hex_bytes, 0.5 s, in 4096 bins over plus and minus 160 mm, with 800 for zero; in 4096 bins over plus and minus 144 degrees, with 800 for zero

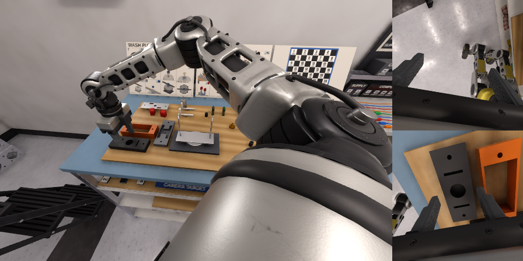R -271 375 343, 0 100 -1, 13 1 99, 63. L -423 112 -207, 0 100 0, 63 0 77, 110. Base. Head -51 45. Camera 440, 0 70 71, 100 0 0

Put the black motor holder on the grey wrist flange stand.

7FC8098ED8008008006D6800800800800800800000800800800800800
